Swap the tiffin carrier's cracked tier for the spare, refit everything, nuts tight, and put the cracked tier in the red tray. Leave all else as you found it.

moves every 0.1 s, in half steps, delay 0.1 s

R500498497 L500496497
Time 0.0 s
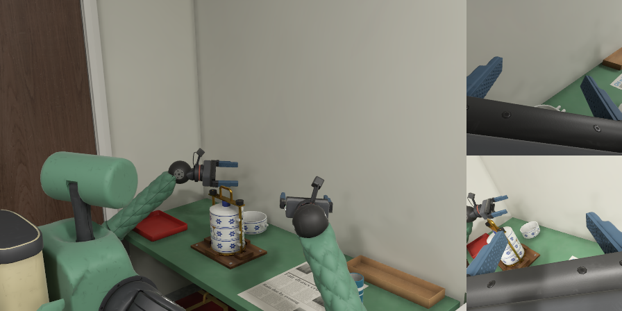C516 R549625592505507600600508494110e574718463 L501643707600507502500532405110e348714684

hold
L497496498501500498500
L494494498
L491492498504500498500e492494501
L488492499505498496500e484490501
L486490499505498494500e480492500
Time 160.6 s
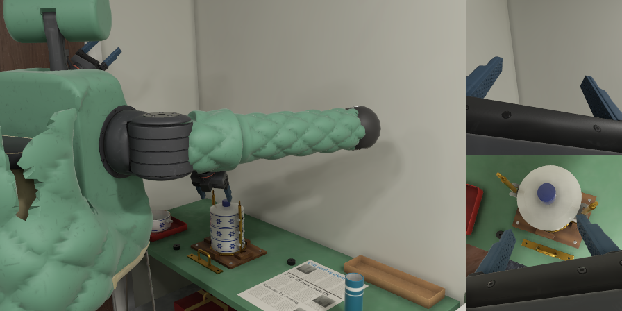C516 R482649654519586548593501463086e579570568 L392518699564440548574532441110e319663633

R463578459491534505500e464574538
R460580457492534507500e460574535
R460580457492536507500e458576531
R463578459492534504500e461576525
R465570463492528504500e463570519
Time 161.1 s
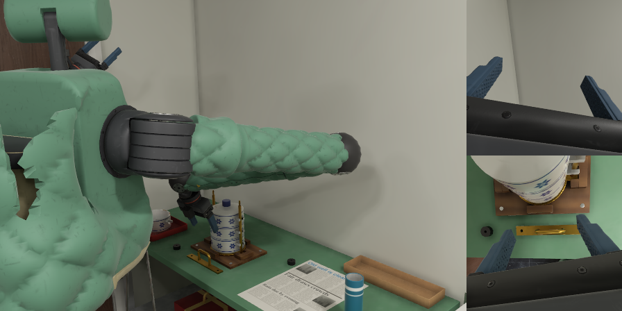C516 R471672643527591533575501434086e570589577 L392517699564440548574532441110e319663633

R477548475495520504500e474550511
R487526485498514503500
R496510492499506502500
hold
hold
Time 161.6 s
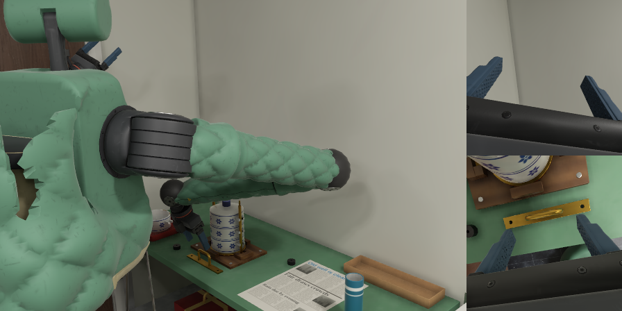C516 R467682639529592525565500424086e564601580 L392517699564440548574532441110e319663634

hold
hold
hold
R498496499
hold
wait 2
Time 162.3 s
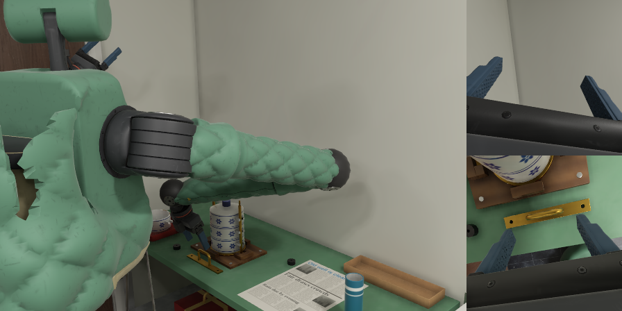C516 R466681639529592525565500424086e564601580 L392518699564440548574532441110e319663634

R506516502
R511534506
R514544508
R515546509e495516496
R512542507
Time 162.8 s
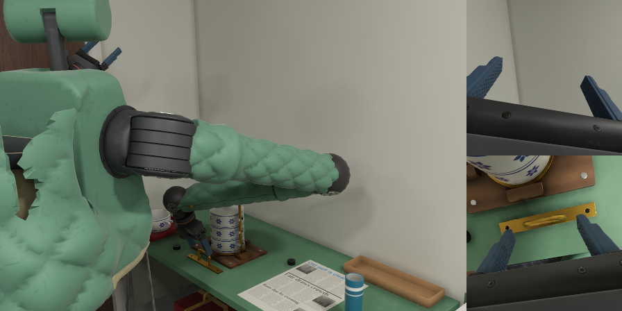C516 R469690641529592525565500424086e563604579 L392517699564440548574532441110e319663634

R508532506500498500500
R508526503
R508518503
R504508501
R501502498
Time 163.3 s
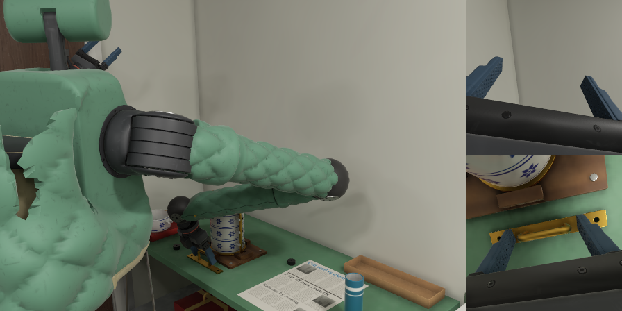C516 R471698643529592525566500425086e563607578 L392517699564440548574532441110e319663633

hold
hold
R500496497500500500460
R500496497500500500460
R501498498500500500460
R502498497502500501490
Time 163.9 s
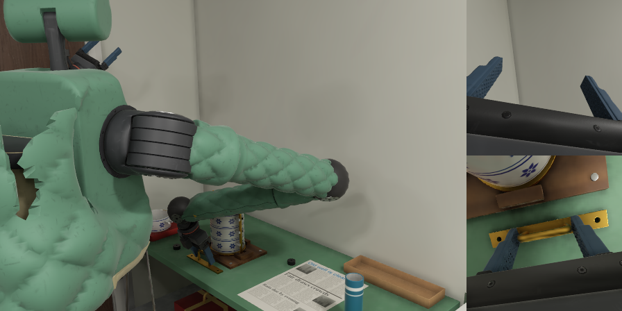C516 R471698643529592525566500425068e563608578 L392517699564440548574532441110e319663633

R502494497502500501490
R500480497500500500490
R500458500e504478508
R503432502e510462510
R506414505e512456507
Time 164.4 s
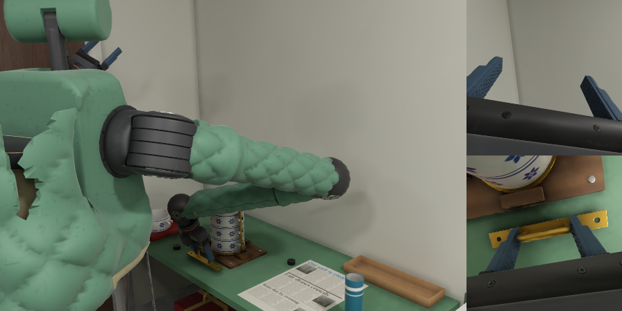C516 R471694643529592525566500425068e564605578 L393518699564440548574532441110e319663633

R510402507e514450505
R514398511500502500500e514446505
R515398514e514446505
R513402513e512448504
R515398517e510448503
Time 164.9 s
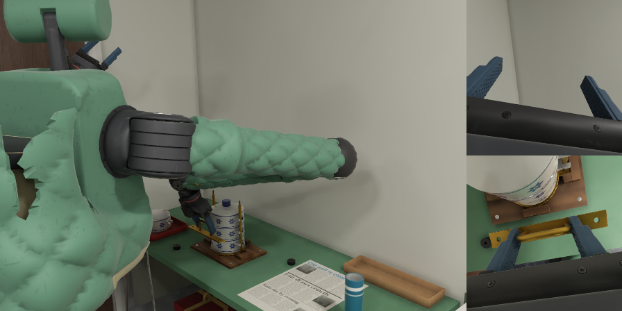C516 R474669646529592525565500424068e568591579 L392517699564440548574532441110e319663634

R518400519e512444501
R526408528
R535418540
R547432551
R553446559501502498500
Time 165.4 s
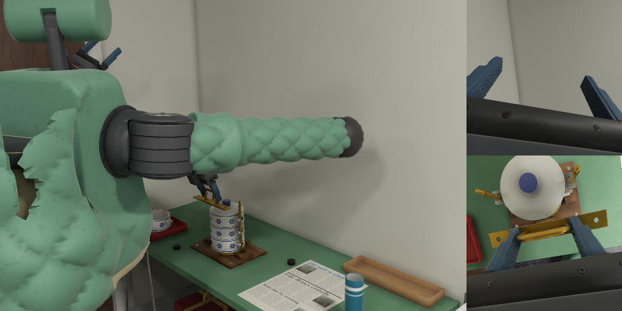C516 R480644654529592525565500424068e572577578 L392517699564440548574532441110e319663633

R549464555e502476501
R539482545e500484503
R523504525500500500500
R511518509
R503514500
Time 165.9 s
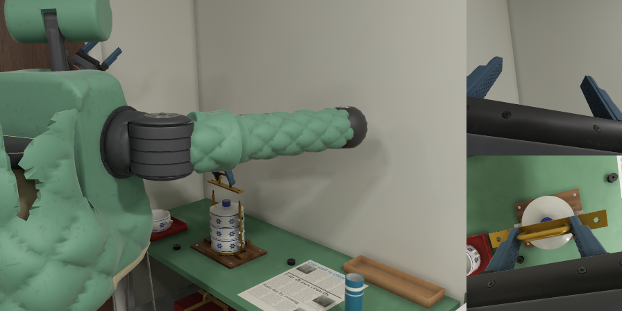C516 R491637667530592524565500424068e573571577 L392518699564440548574532441110e319663634

hold
hold
hold
R501510496501500498500
R501522496502500497500
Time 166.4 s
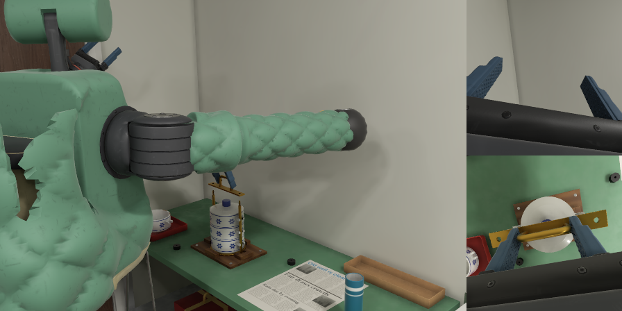C516 R491640668530592525565500424068e573572577 L392517699564440548574532441110e319663634

R500524497
R500520497
R501518496
R501516496
R501514496
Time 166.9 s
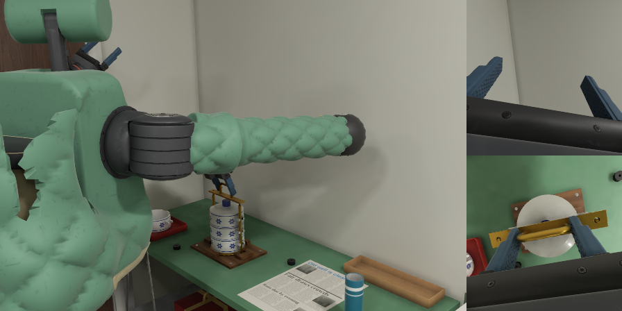C516 R491647667531592525565499424068e573576577 L392517699564440548574532441110e319663634

R500512497
R500506497
hold
hold
R501500496500498500519
hold
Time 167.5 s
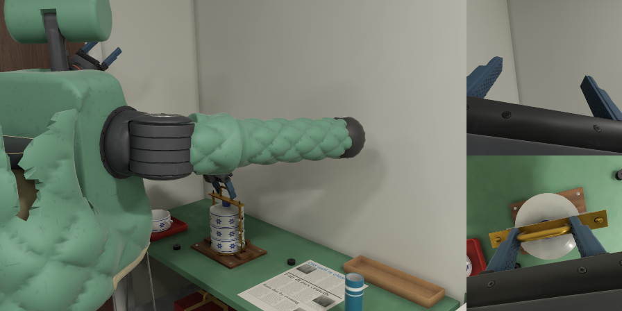C516 R491649668531592526565500424068e572578577 L392517699564440548574532441110e319663634

R502500497500500500500
hold
R500494497
R493476492
R487456487e495480509
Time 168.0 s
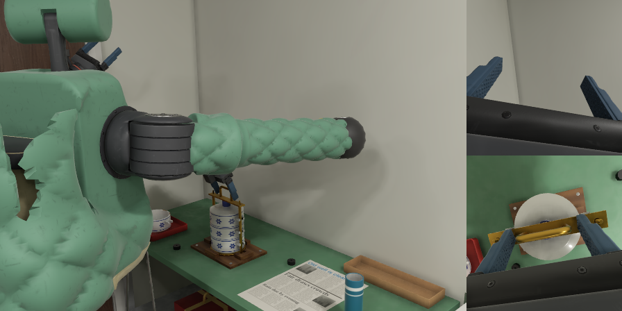C516 R491649667531592526565499424087e572578577 L392518699564440548574532441110e319663634

R477446485500496500500e492476514
R463448486498490503500e488476519
R451476498495478504500
R444506507492470504500
R440524512491466505500
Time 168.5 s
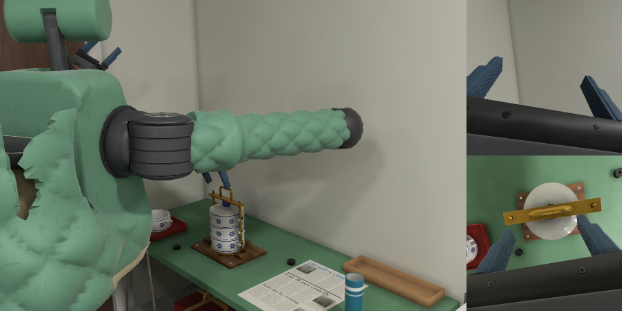C516 R482639665527592527571499430087e571572580 L392517699564440548574532441110e319663633

R439530514490466507500
R440532512490466507500
R440530512491464505500
R444532510492464504500e467516533
R445536509491464505500
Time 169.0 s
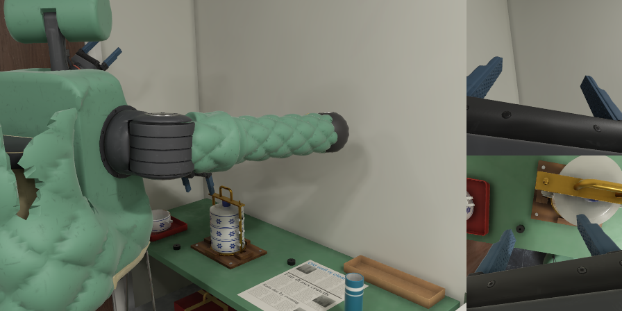C516 R466647670514596524590497457087e563577589 L392518699564440548574532441110e319663634

R453538509489466504500
R454544507489466504500
R461546505490466503500
R465548503490464503500
R470552502490464503500
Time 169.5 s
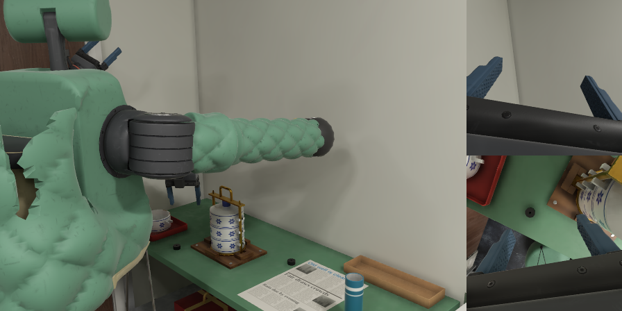C516 R453660673504598517599498489087e555582596 L392518699564440548574532441110e319663634

R473554502490466500500
R479556501490466500500
R480560500490464500500e466526522
R487562497491466498500
R487560497491466498500
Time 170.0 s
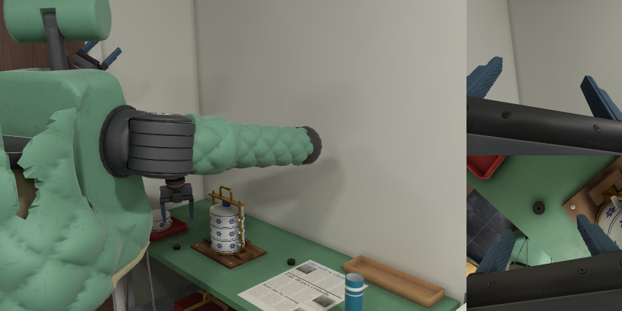C516 R446676674500600507597499523087e547589601 L392518699564440548574532441110e319663634

R491552498491472498500
R491540498493478500500
R495520496497488500500
R501504496500496500500
R502496497
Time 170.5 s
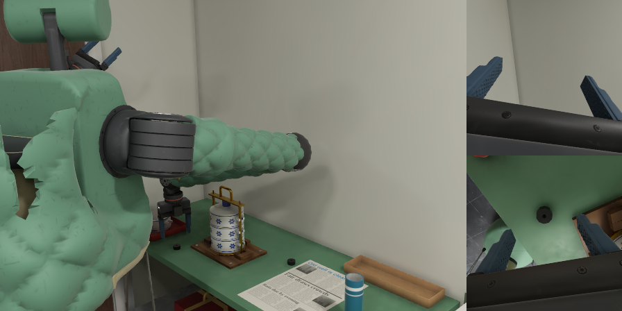C516 R443689674500600500589500545087e541594604 L392518699564440548574532441110e320663634

hold
hold
hold
R500516497500500500460
R500534497500500500460
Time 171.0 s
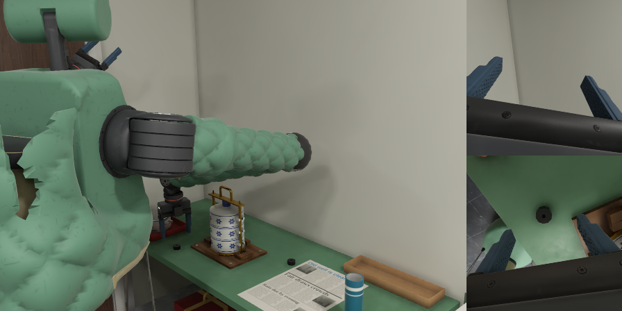C516 R443689674500600500589500545087e541594604 L392517699564440548574532441110e320663634

R500542497500498500460
R501540498500498500464
R500534497
R500524497
R501512496
